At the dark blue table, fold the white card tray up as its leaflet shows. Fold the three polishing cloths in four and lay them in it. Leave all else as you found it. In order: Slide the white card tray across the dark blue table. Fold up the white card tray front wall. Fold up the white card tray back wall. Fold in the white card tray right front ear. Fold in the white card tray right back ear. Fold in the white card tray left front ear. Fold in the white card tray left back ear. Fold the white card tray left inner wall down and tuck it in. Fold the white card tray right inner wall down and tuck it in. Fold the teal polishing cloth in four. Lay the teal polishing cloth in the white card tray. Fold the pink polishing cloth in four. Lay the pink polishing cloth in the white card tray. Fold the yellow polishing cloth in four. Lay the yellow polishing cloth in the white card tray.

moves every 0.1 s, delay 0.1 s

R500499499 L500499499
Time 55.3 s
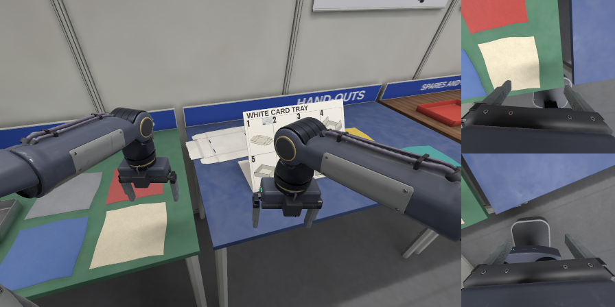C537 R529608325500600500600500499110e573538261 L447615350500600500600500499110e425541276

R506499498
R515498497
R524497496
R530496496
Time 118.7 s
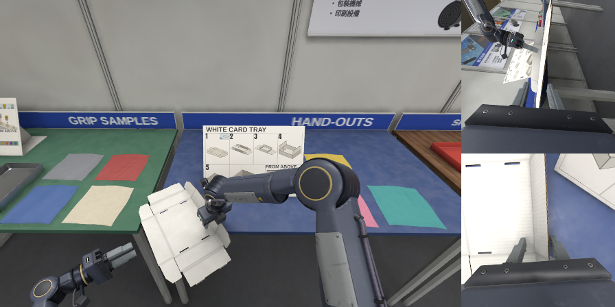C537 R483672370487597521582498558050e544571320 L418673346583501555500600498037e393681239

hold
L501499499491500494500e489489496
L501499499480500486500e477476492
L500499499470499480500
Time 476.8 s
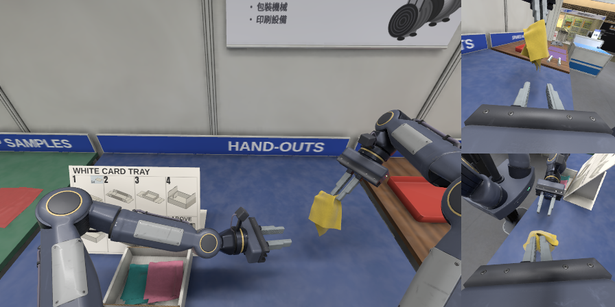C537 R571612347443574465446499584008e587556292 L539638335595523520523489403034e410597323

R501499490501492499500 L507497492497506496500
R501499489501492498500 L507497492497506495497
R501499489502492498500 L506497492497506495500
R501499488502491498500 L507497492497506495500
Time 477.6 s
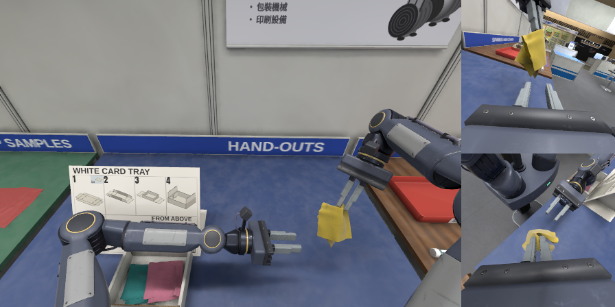C537 R572612339457579456426498568008e585552288 L545636329599511502504478403031e409621326

R501499489502492499500 L506497492497506496500
R501499490502492499500 L506497492497506496500
R501499490501492498500 L506497493497505496500
R501499491501493498500 L505497494498505496500
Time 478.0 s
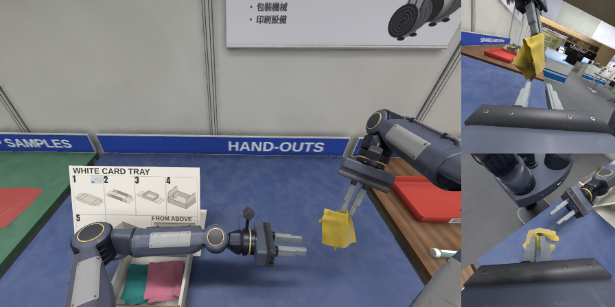C537 R572612334464580453419498558008e585551285 L548635326600505493495473404031e412633326

R501499491502493499500 L505497493498505496500
R501499491502493499500 L505497493498504496500
R500499492501494499500 L504497494498504496500
R500500493501495499500 L504498495498504497500
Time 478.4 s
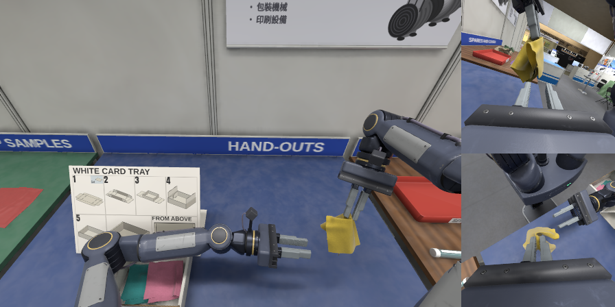C537 R573612331471582451413498549008e584549283 L551634324599498486487471405031e415642325

R501500494501495499500 L503498495498503497500
R501499494501496499500 L503497495498503498500
R500499495501496499500 L502498496498503498500
R500499495501497499500 L502499496499502498497
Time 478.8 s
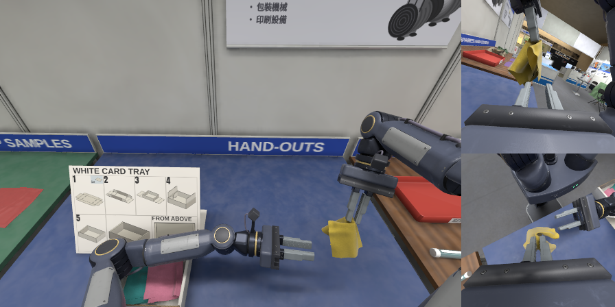C537 R574612329476583450409499542008e584548281 L552633322598494481480468407031e418647324

R499499496500497499500 L501499497499501498500
R499499498 L501499498
L500500499498501499500
R498499500 L498499499500500500500
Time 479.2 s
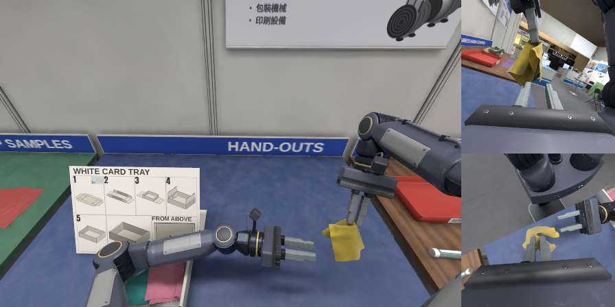C537 R574613328479584450408500538008e583547281 L553633322598492479478468408028e419650324

hold
L498499499500500500500
hold
hold
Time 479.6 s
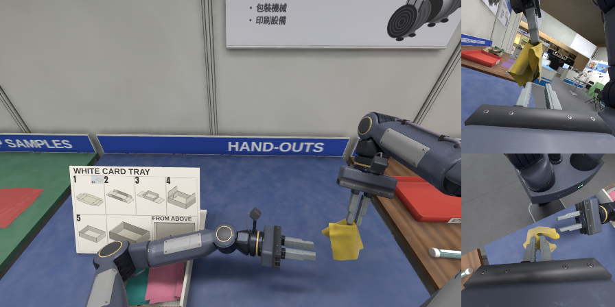C537 R573613328479584450408500538008e583548281 L553633322598493479478468408028e419650324

L499500500
L499500500e500495502
Le499492503
hold
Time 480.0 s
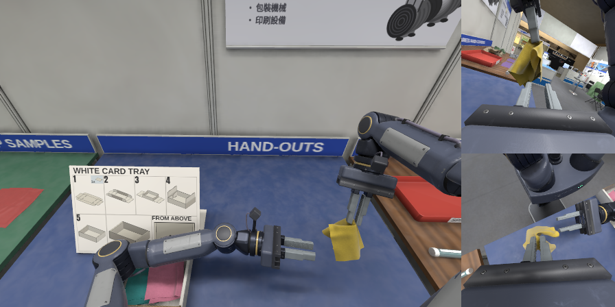C537 R573612328479584450408500538008e583547281 L553633322598492479478468408028e418649325

hold
hold
hold
hold
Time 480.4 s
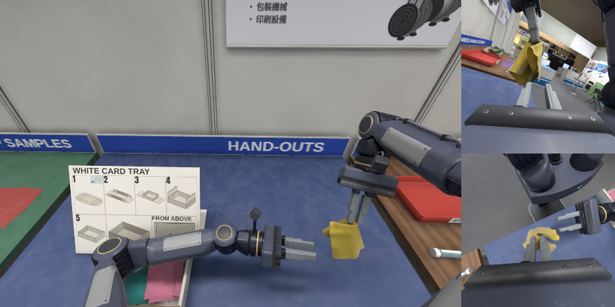C537 R574612327479584450408500538008e583547280 L553633321597492479478468408028e419647325

hold
hold
hold
hold
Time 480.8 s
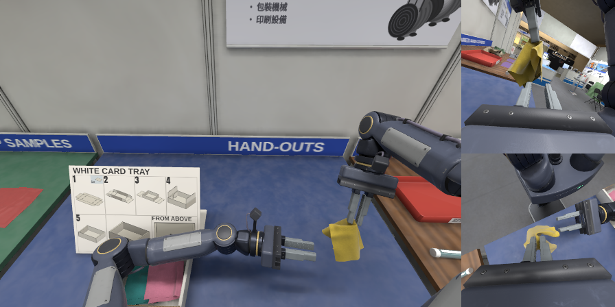C537 R574612327479584450408500538008e583547280 L553633321598492479478468408028e419647325

hold
hold
hold
hold
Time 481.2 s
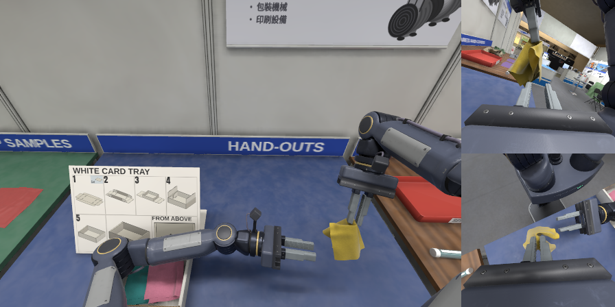C537 R574612327479584450408500538008e583547280 L553633321598492479478468408028e419647325

hold
hold
hold
hold
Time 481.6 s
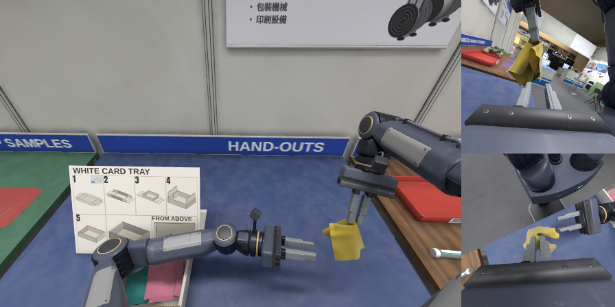C537 R574612327479584450408500538008e583547280 L553633321598492479478468408028e419647324

hold
hold
Le499491503
Le498482506
L499499499e498480506
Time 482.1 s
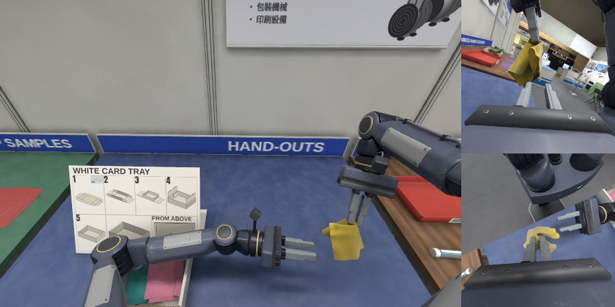C537 R574612327479584450408500538008e583547280 L553633321598492479478468408028e419646325

Le499481505
Le501480505
Le500483504
Le501482504
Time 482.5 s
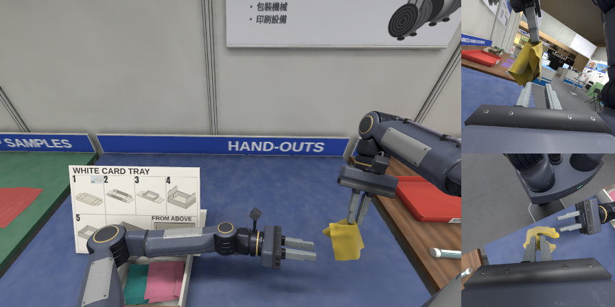C537 R574612327479584450408500538008e583547280 L553633321597493479478468408028e418637327

Le501480504
Le502479504
L500499499e503478504
Le505475504
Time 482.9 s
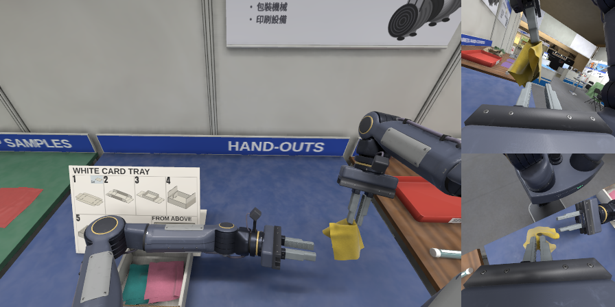C537 R574612327479584450408500538008e583547280 L553633321597493479478468408028e418629329

Le505472504
Re500503501 Le506472503
Le508469502
Le513465502
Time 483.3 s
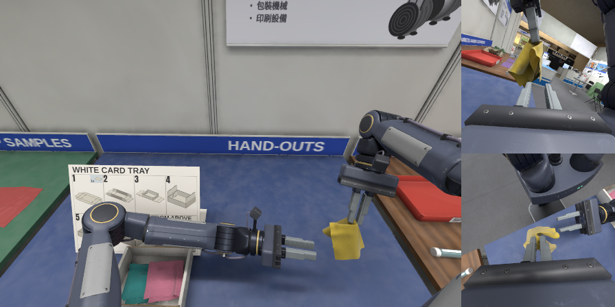C537 R574611327479584449408500538008e583547280 L553632321597493479478468408028e420617330

Le517462501
Le519460499
Le523460497
Le521466496
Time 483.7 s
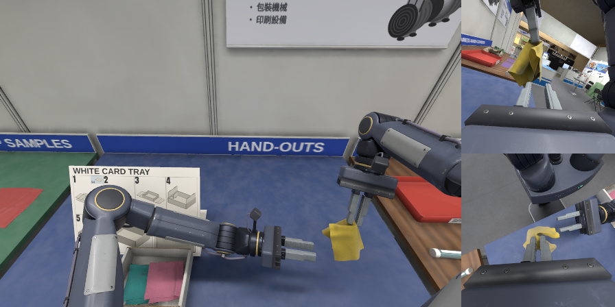C537 R574612327479584449408500538008e583547280 L553633321597493479478468408028e426602331

hold
hold
hold
hold
L500500498
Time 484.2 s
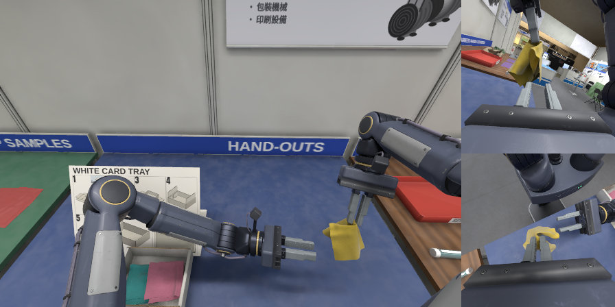C537 R574612327479584450408500538008e583547280 L553633321597493479478468408028e432593330

L502500498
L503500497
L504501496500500500497
L505501495
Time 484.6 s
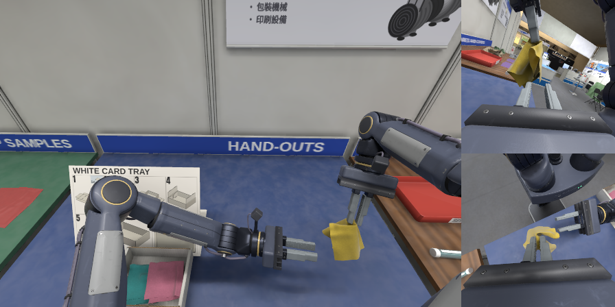C537 R574612327479584450408500538008e583547280 L554633321597493479478468408028e432593330

L506501495
L507502494500500500496
L508502494
L509501494
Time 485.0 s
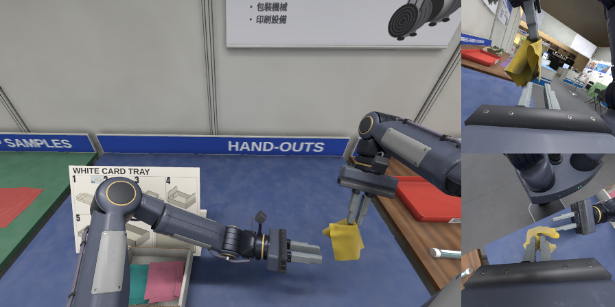C537 R574612327479584450408500538008e583547280 L557634319597493479478468408024e434595331

L509500495
L509500496
L509499497
L509498497500500500497
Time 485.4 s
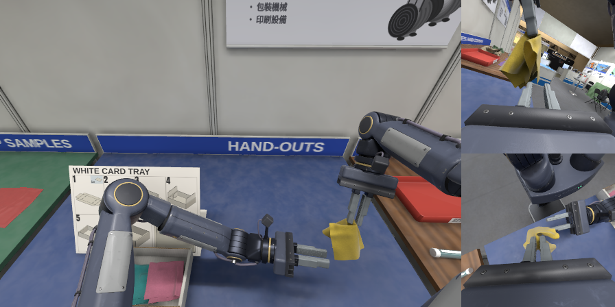C537 R574612327479584450408500538008e583547280 L561635317597493479477468408024e438598332

L508498497500500500497
L507498497e507501501
L505498498500499500497e507499500
L504498498500499500497
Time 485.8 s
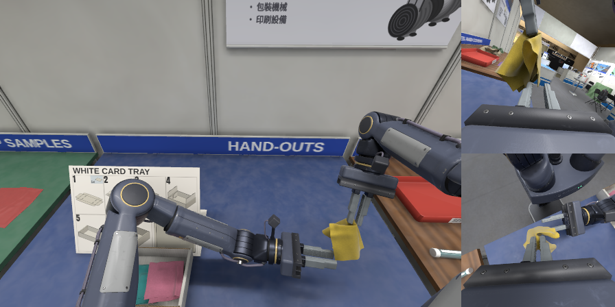C537 R574612327479584450408500538008e583547280 L565634316597493479477468408024e441598332

L503499498
hold
hold
hold
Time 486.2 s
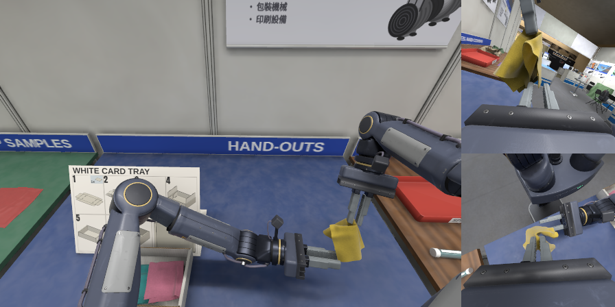C537 R574612327479584450408500538008e583547280 L567634316598493479478468408021e442598332

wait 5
L500498499501500500495
L500498499501500500489
L501498499
L501498499500500499487
hold
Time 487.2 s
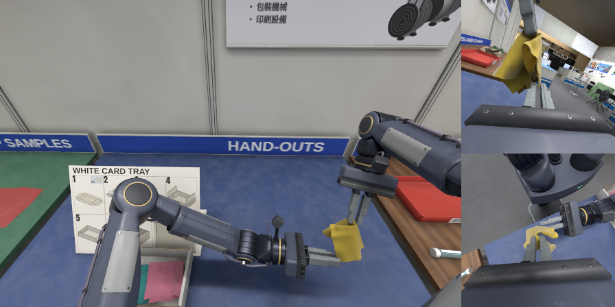C537 R574612327479584450408500538008e583547280 L567634316598493479478468408009e443598332

hold
hold
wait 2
R499499500500501500500 L498498500501500502500
R499499501500503501500 L496496500502500503500
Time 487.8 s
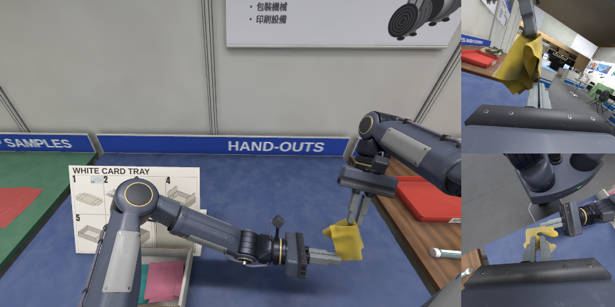C537 R574612327479584450408500538008e583547280 L567633316598492479478468408002e443598333

R498499501500503501500 L495495501503500504500
R498500501499503501500 L495495501503500505500
R498500502499504501500 L495494501504500505500
R498500502499505501500 L494493502504499505500
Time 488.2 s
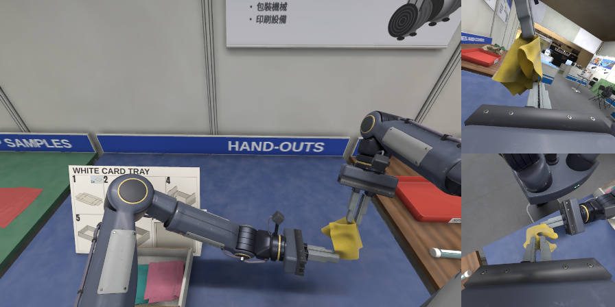C537 R573612328476583450409499542008e584548281 L566632317598499479480471407002e441592331

R498499502499505501500 L494493502504499506500
R498499503499505501500 L493492502505499507500
R498499504499505501500 L493492503506499507500
R498500503499505501500 L492492503505499507500
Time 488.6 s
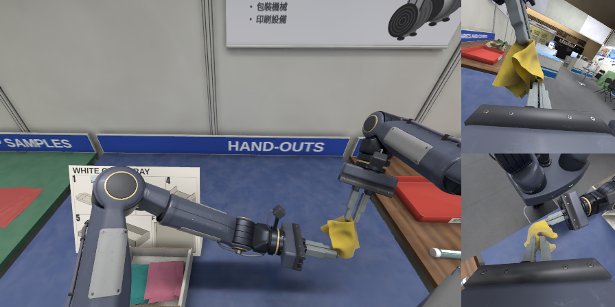C537 R573612330471582451413498549008e584549282 L563629318598509481484475405002e440582327

R497500503499506501500 L492491503505500508500
R497499504499506501500 L492491503506499508500
R497499504499507501500 L491491504507499508500
R497500504499507502500 L490490504507499509500
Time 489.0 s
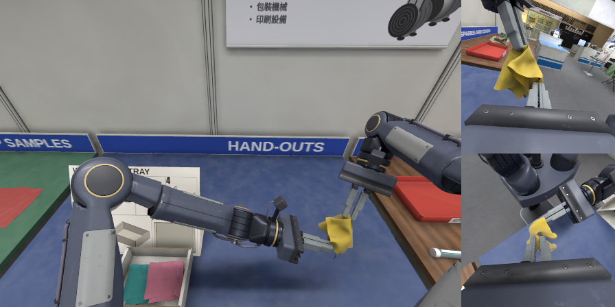C537 R572612332465580452417498556008e585550283 L560626320596521483487481403002e439570320

R498500504499507502500 L490489504507499509500
R498499505499507502500 L490489504507499509500
R497499505499507502500 L490490504507499510500
R497500505498507502500 L490489505507499510500
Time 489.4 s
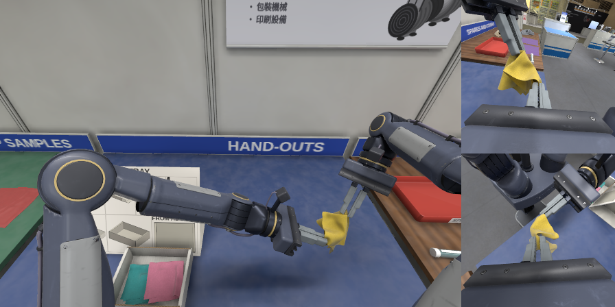C537 R571612334458578454424496564008e585551285 L556621322593535488491490401002e440557309

R497500505498508502500 L491489505506499510500
R498499506499508501500 L492490506505498511500
R497499506499508501500 L494490508503498512500
R497499505499508502500 L496491509502498512500
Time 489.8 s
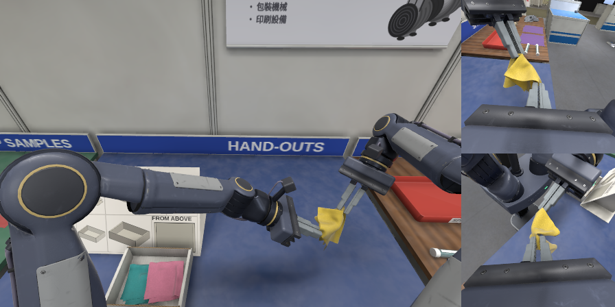C537 R571612337451576458432496573008e586552286 L553617325586550493494498400002e443547296

R497500506498508502500 L498492510501498512500
R498500506498508502500 L499493510500497512500
R497500506499508502500 L499493510499497513500
R497499505499508502500 L498492510500497512500
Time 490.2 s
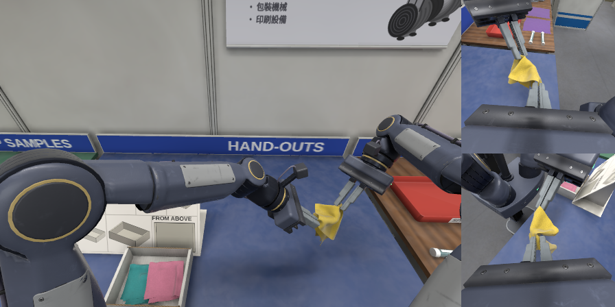C537 R570613340444574462441497580008e587553287 L552614330576565497497499400002e451542288

R497499505499507502500 L498492510500497512500
R497499505499507502500 L498493510500497512500
R498499505498507502500 L498493509500498512500
R498499505498507501500 L498492509500498511500
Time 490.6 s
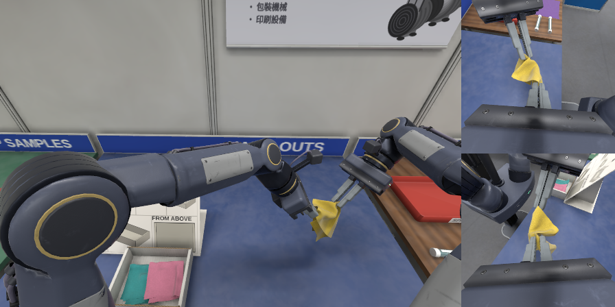C537 R569613343438571467450496587008e588553287 L551611335563578499502498400002e459542284

R497499505499507501500 L498493509500498511500
R497499505499507502500 L499493508500498511500
R498499505499507502500 L499493508499498510500
R498500505499506501500 L498493508499498510500
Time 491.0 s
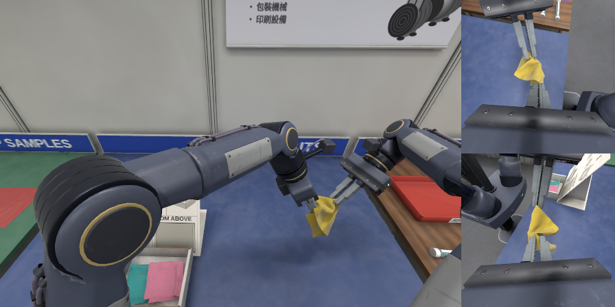C537 R568613346433569472460497591008e588554288 L551608339549587501505498400002e467543284

R497499504499506501500 L498493508500498510500
R498499504499506501500 L498493507500498509500
R498499504499506501500 L498494506500498508500
R498500504499505501500 L498494506500498508500
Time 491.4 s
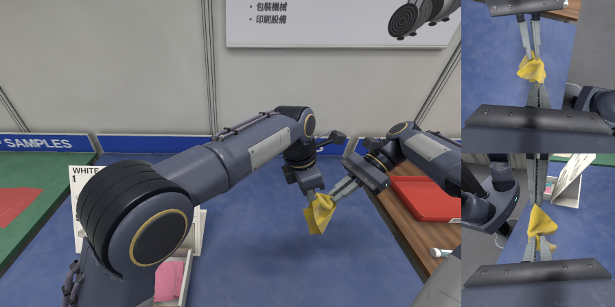C537 R568613348429567478468498595008e589554288 L551605343536593501508498400002e475546286

R498500503499505501500 L498494506500498507500
R499499502499504501500 L499495505500499507500
R498499502499504501500 L498495504500499506500
R498499502500504501500 L498495503500499506500
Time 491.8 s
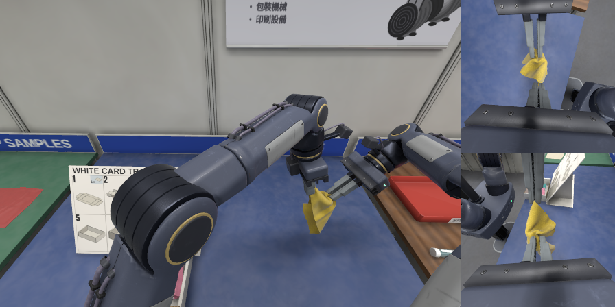C537 R568613350427566482475499597008e589554287 L550603346525597502511499401002e481550288

R498499502500503501500 L498496503500499505500
R499499502500503501500 L499497502500499504500
hold
hold
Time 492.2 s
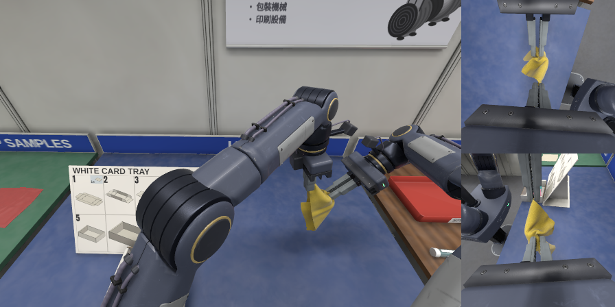C537 R567613351425564485480500598008e589554287 L550601347518598502512500401002e485554290

hold
hold
L499499499
hold
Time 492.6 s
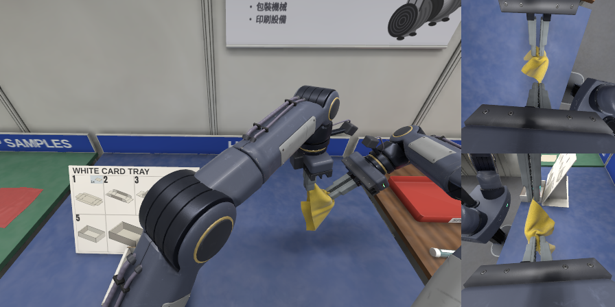C537 R567613351425564486481499598008e589554287 L550601348517598502512500401002e486554290

hold
hold
hold
hold
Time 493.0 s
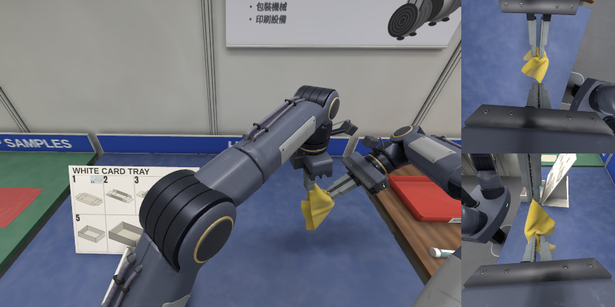C537 R567613351425564485481499598008e589554287 L550601348517598502512500401002e486554290

hold
hold
hold
hold
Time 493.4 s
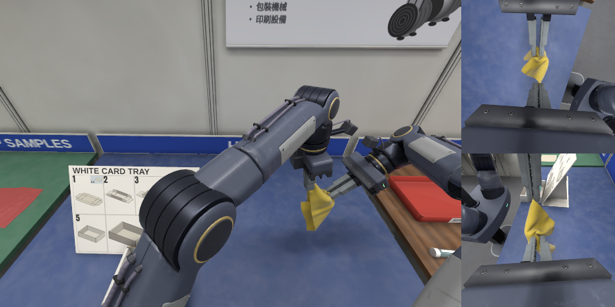C537 R567613351425564485481499598008e589554287 L550601348517598502512500401002e486554290

hold
hold
hold
R497498498 L498498498
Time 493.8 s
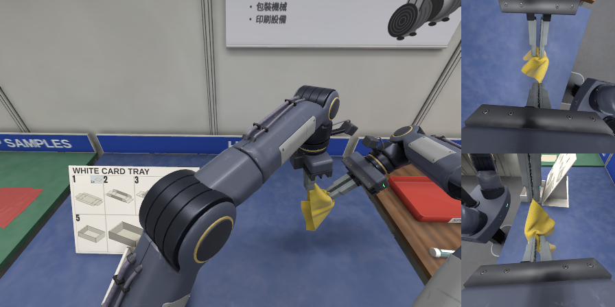C537 R567613351425564485481499598008e589554287 L550601348517598502512500401002e486554290

R496498497 L497497498
R495498496500501501500 L496496497
R494498495499501502500 L495496496500501500500
R493497495499501502500 L494495495
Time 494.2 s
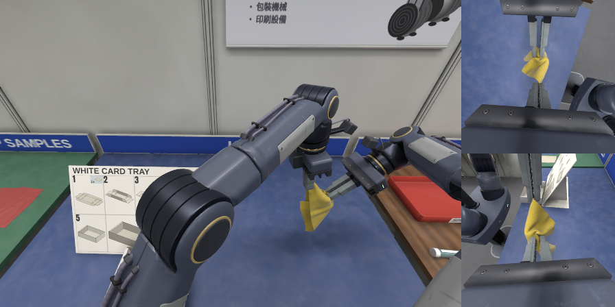C537 R566613350424563486481500598008e589554286 L549600347517598502512500401002e485553290

R491497495500501502500 L493494495501501499500
R490497493500501502500 L493493494501501499500
R490496492500501503500 L492493493500501499500
R489496492500502503500 L492492493500502499500
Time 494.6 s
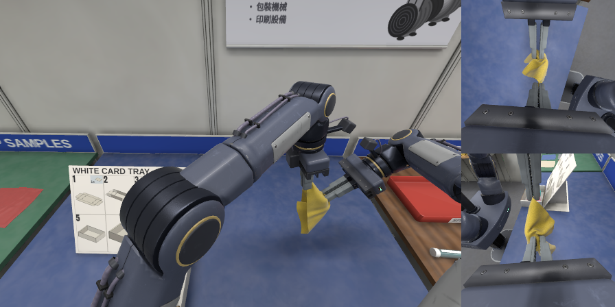C537 R563612348422561486483500598008e589552284 L547598345518598502510500401002e482551288

R488496492499502503500 L491492493500502499500
R487495491499502503500 L490491492500501499500
R487495492500502504500 L490491492500501499500
R487496491500502504500 L490490492500502499500e492493492
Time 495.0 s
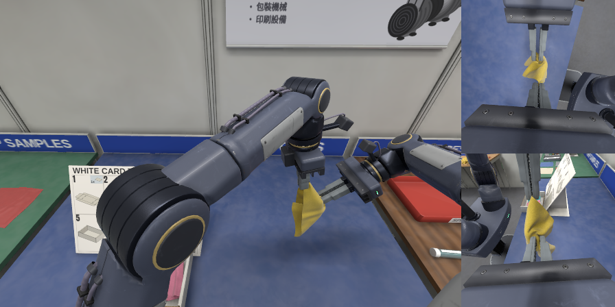C537 R558610345418557489486500599008e588550281 L543595342520598501508500400002e478548286

R487495491499502504500 L490491492500502499500e493493492
R487495491499502504500 L490490492500502499500
R486495491500502504500 L490490492501502498500
R487496491500502503500 L490491492
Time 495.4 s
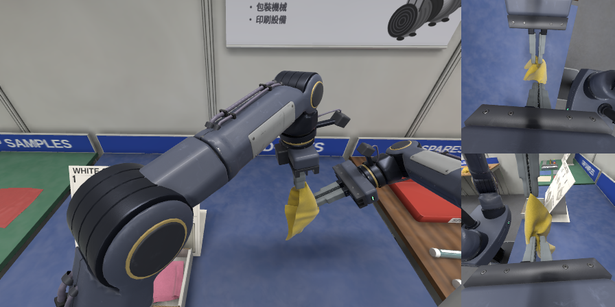C537 R553609342415551491489500599008e587548277 L539591340522598501505500400002e474545282

R487496491499502503500 L490491492500502499500
R488496491499502503500 L490491492
R488496492500502504500 L491491493500501499500
R489496492500501503500 L492492493500501499500
